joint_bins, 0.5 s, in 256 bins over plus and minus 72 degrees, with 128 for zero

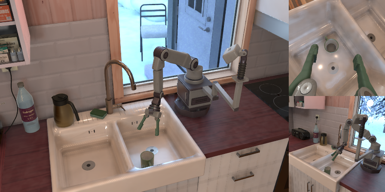R joints -26 56 126 -15 -37 0, 386 231 225, 43 39 -82, 66 -75 -1, 100. Camera 798 1517 1303, -25 -81 -53, -95 30 -2

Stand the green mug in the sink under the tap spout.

121 153 105 137 135 126 255
